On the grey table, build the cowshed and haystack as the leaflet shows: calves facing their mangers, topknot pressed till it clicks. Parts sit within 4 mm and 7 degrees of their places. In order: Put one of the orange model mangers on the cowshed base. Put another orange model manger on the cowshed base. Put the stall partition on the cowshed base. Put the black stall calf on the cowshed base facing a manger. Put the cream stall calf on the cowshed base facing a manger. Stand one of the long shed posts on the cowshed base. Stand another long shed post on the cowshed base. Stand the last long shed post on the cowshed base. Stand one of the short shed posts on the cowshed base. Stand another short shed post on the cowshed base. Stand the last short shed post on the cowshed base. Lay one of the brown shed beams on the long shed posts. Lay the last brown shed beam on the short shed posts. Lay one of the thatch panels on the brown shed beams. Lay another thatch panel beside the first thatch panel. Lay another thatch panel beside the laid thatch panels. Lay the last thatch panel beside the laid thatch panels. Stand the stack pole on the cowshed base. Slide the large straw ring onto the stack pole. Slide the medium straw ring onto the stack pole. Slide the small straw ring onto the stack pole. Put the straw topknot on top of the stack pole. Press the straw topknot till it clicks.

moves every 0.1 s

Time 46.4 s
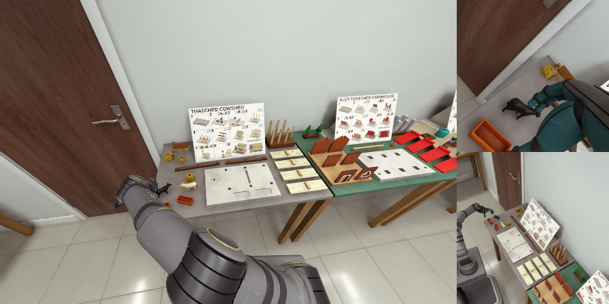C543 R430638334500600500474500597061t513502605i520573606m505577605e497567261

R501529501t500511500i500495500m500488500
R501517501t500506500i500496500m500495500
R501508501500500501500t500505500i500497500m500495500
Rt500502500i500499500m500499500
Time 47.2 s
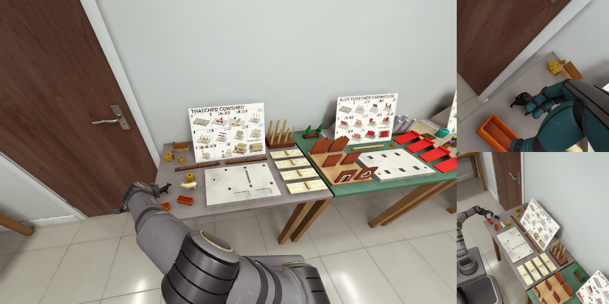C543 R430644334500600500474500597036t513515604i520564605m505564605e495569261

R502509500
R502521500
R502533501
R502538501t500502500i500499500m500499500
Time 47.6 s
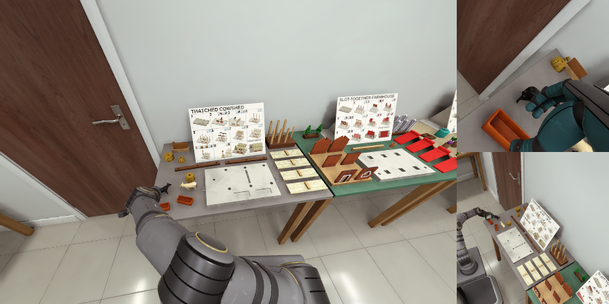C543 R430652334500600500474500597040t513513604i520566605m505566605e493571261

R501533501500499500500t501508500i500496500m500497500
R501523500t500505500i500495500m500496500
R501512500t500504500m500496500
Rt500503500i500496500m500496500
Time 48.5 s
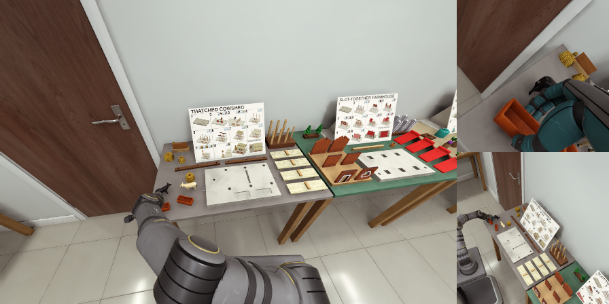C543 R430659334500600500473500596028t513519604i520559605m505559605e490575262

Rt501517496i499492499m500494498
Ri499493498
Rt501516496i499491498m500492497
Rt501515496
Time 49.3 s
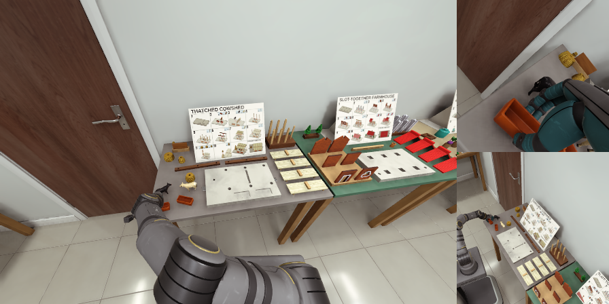C543 R430658334500600500473500596025t513521604i520559605m506559605e490575262

R517467506497498500500
R534461511495496499500
R555467516493495498500
R569477518492495498500
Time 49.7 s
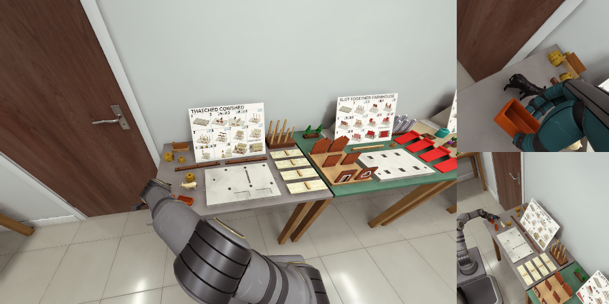C543 R442647337501600495470505595025t513521604i520559605m506559605e499565265

R578488519492497497500
R582494518492498496500
R583496517493500495500
R584497515494501495500
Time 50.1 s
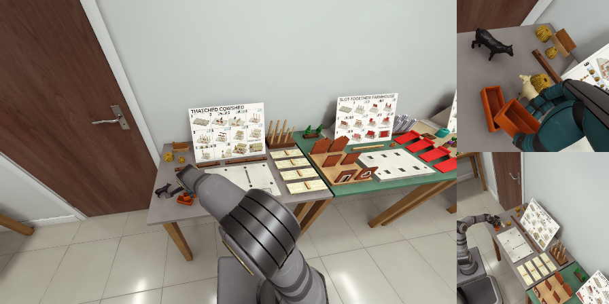C543 R468645343505599486468514594025t513521604i520559605m506559605e514555270

R584497514496503494500
R584497513497505494500
R584497511498508493500
R584497510499509493500
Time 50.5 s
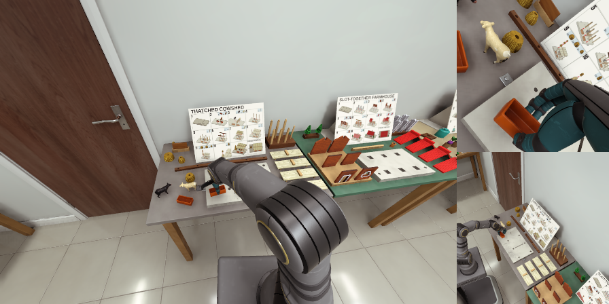C543 R495644347511598483475519595025t513521604i520559605m506559605e527551271

R582500508499511493500
R576504507500511494500
R555512505500508495500
R532517503
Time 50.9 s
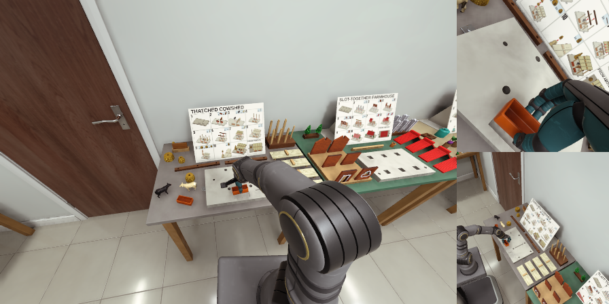C543 R518646349515597482486520597025t513521604i520559605m506559605e534549270

R513516502
hold
hold
hold
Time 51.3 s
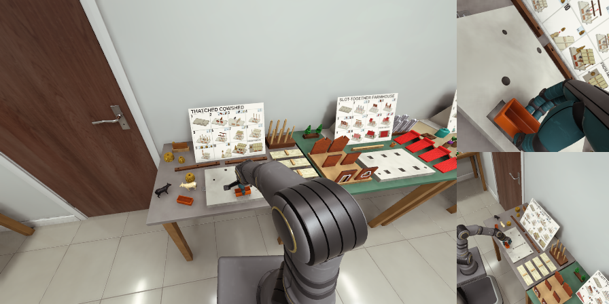C543 R520649349516597481487521597025t513521604i520559605m506559605e532550272

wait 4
R500499500
hold
hold
R500500500
hold
hold
R500504501500501501500
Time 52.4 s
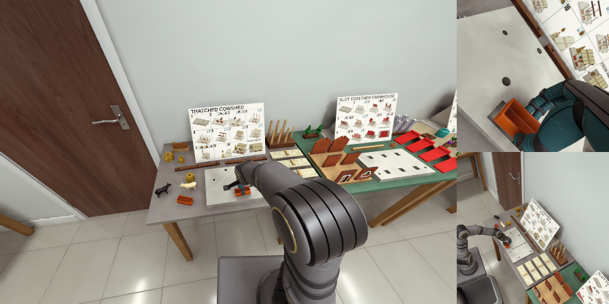C543 R519649349516597481487521597025t513521604i520559605m506559605e532550272

R501508501e491503503
R501511501
R501510500
R499506501
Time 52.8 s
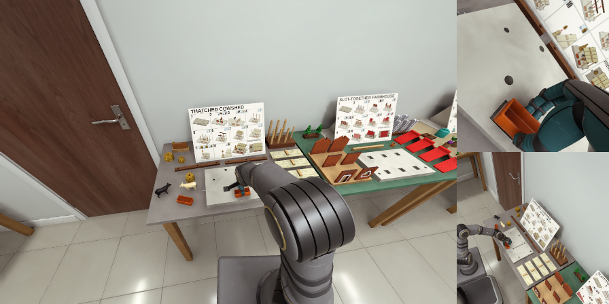C543 R519652349515597481488521597025t513521604i520559605m506559605e529551273

R498503502
R497501503501500501500
R497501503502500503500
R499503501507500507500
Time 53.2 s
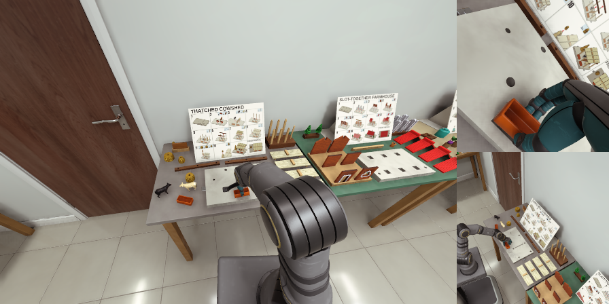C543 R518653350514597482488520597025t513521604i520559605m506559605e528551274

R501504498512499510500t503516496i500492498
R503505495514499511500
R504505495513499510500
R503504496509500507500
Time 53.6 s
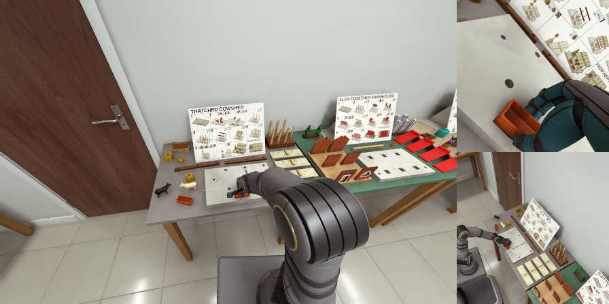C543 R519654349503600495486505599025t512520604i520558605m506558604e533550272

hold
R500500499502500502500
hold
hold
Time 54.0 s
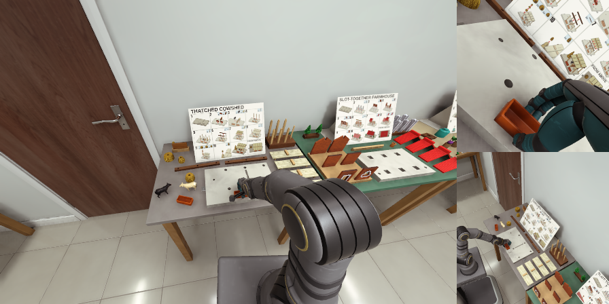C543 R519655349499600500486500599025t513521604i520558605m506558604e535550272

hold
hold
R500501500t502508498i499496499m499497499
Rt500499500i500499500m500499500
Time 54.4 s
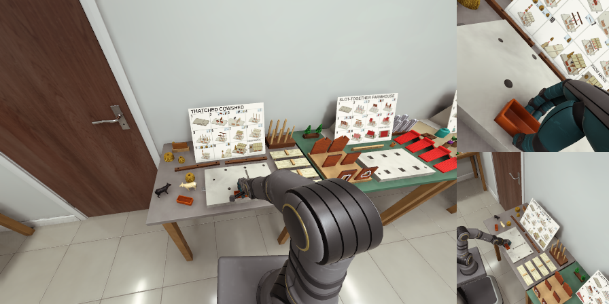C543 R519655349499600500486500599026t513520604i520558605m505559605e535550272

Ri500501500m500501500
R500500500t500499500i500502500m500502500
R500498500t500499500i500503500m500502500
R501496500t500497500i500503500m500503500
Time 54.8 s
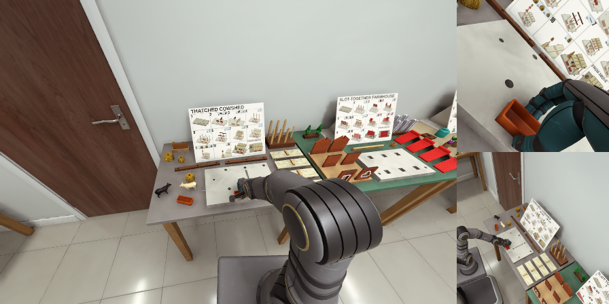C543 R519655349499600500486500599030t512518604i520561605m505561605e535550272

R501491501t500493500i500506500m500506500
R498485501
R486479503499500502500
R470475505497501504500
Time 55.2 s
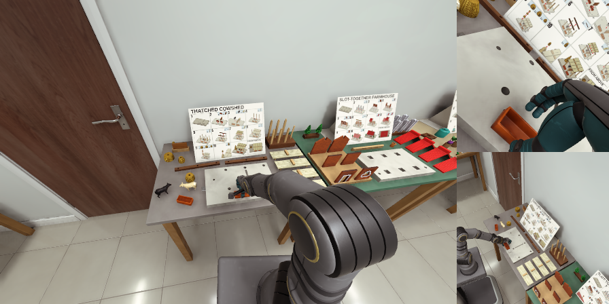C543 R517650349498600499485501599042t512512604i520566605m505566605e536549269

R452480505496504507500e483501494
R438487503496506508500t500501500
R428494499497509510500
R424498496498511510500
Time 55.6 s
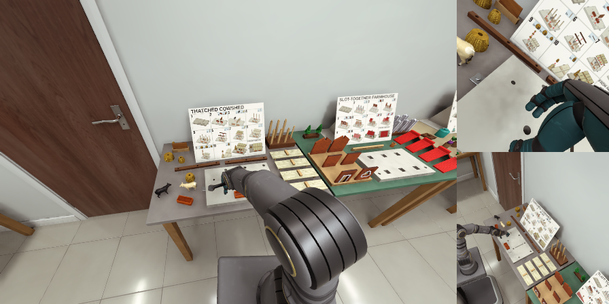C543 R497646350489599495493504600041t512513604i520566605m505567605e529550268

R424499492499513511500
R425499490500514511500
R428499487502516511500
R433498485503516511500
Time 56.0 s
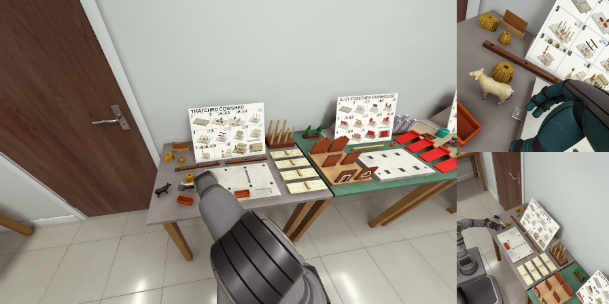C543 R472645347477597498509504600041t512513604i520566605m505567605e512556262

R446498484504515509500
R462497485504512507500
R479498490504508504500
R491498495
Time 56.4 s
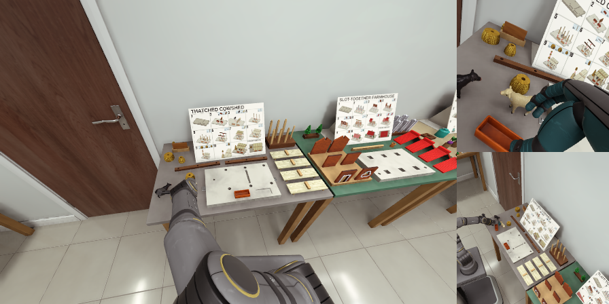C543 R459645342470595506522500598041t512513604i520566605m505567605e502563252

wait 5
R502500501
hold
hold
R502499500
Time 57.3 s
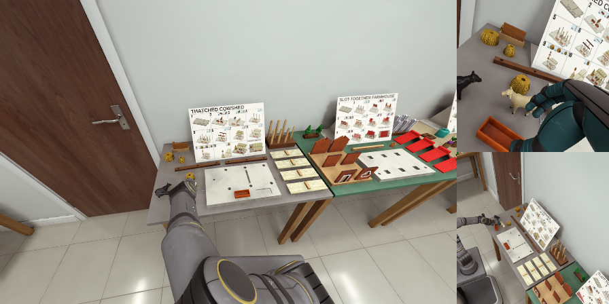C543 R459645342470595507522500598041t512513604i520566605m505567605e501564251

hold
hold
R501500501
R500501501
R498506502
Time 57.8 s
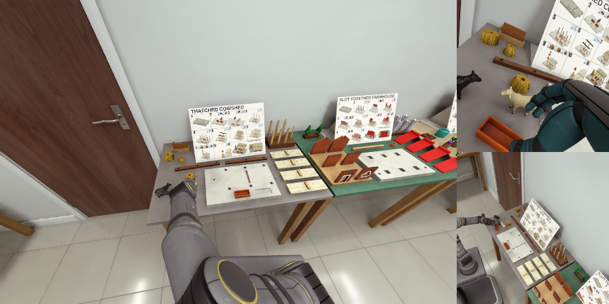C543 R459645342470595507522500598041t512513604i520566605m505567605e501564251

R495513502
R491526503
R488536503t500502500i500497500m500498500
R490537503t501503500i500498500m500499500
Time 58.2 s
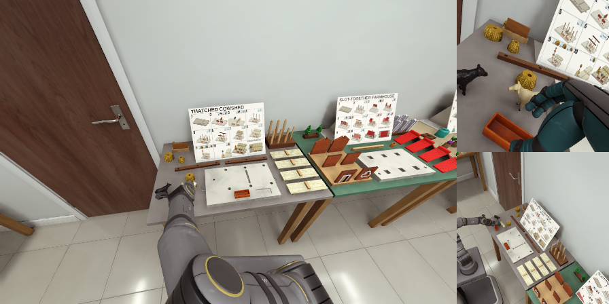C543 R456651343470595507522500598041t512513604i520566605m505566605e497568253

R495530502t501508499i499496500m500497500
R498518501t500504500i500496500m500496500
Rt500504500i500495500m500496500
Rt500503500i500495500m500496500
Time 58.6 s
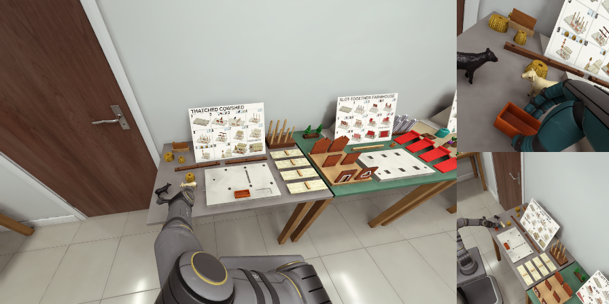C543 R455659343470595507522500598031t513518604i520561605m505562605e493571255

Rt500503500i500495500m500496500
Rt500499500i500499500m500496500
Rm500496500
R501500500t500503499i500497499m500499500
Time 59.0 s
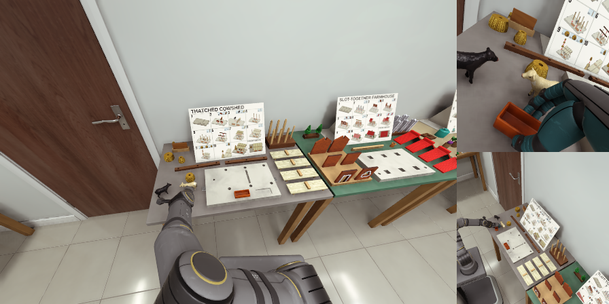C543 R455659343470595507522500598029t513518604i520559606m505559605e493571255

Rt501511498i499494499m500498499
Rt501517496i499492498m500496498
Rt501517496i499492498m500494498
Ri499491498
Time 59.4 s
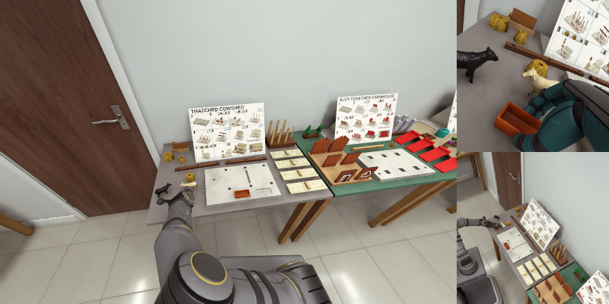C543 R455660343470595507522500598025t513521604i520558605m506559605e493572255

hold
hold
R501492501
R503483501
R512471505498498500500
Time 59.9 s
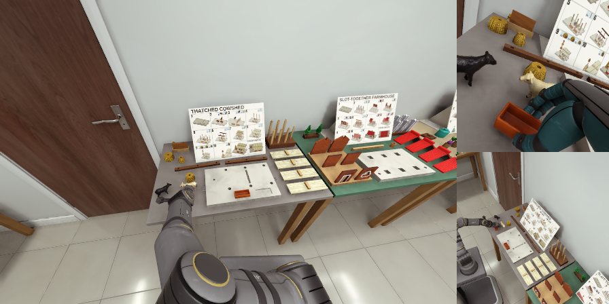C543 R455657343470595507522500598025t512520604i520558605m506559605e494571254

R525463509495495499500
R544467514493493498500
R559476517492491497500
R569487517492490497500
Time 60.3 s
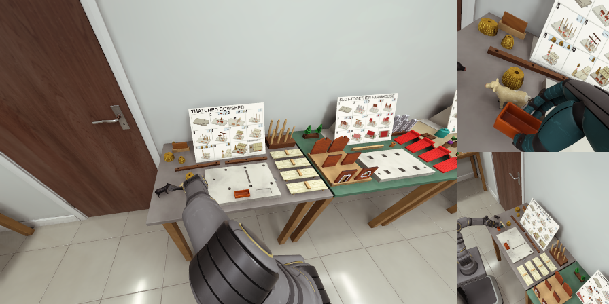C543 R469647347472596498514507599025t512520604i520558605m506559605e506559261

R574493516492490497500
R576496514493490497500
R576496512494490497500
R576496510495491498500
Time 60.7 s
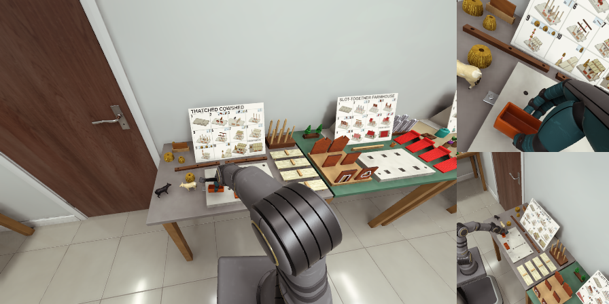C543 R493646351476596487504514599025t512520604i520558605m506559605e525551271

R577496509495491498500
R578497508496492498500
R578497506496493497500
R578497504497493497500
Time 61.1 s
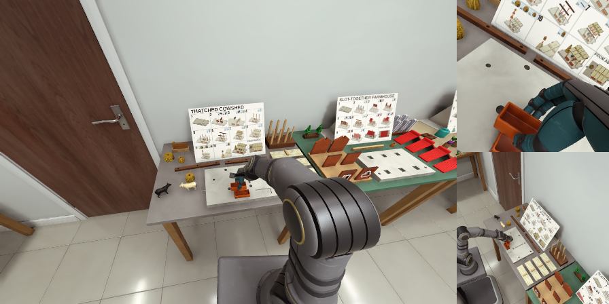C543 R518645353480596480496519598025t512520604i520558605m506559605e536550273

R577498503498493498500
R575501502499494498500
R568505500499495498500t503516496m499493498
R548512500e499505518
